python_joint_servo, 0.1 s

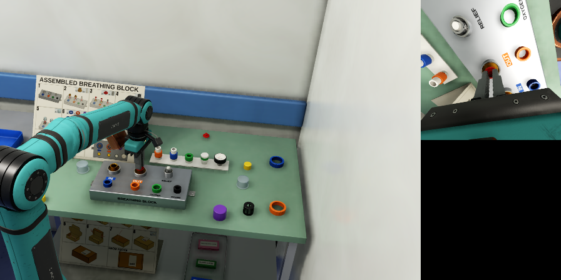R joints 30 -6 114 0 72 -89, 510 -256 885, 0 0 -100, -87 50 0, 9. Base. Camera -713 -251 1845, 80 -17 -57, -16 -98 5
arm.servo_j([0.517, -0.111, 1.994, -0.002, 1.257, -1.562])
arm.gripper.move(0.009)
base.move(0.000, 0.000, 0.000)

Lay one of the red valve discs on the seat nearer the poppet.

arm.servo_j([0.517, -0.110, 1.995, -0.001, 1.255, -1.562])
arm.gripper.move(0.022)
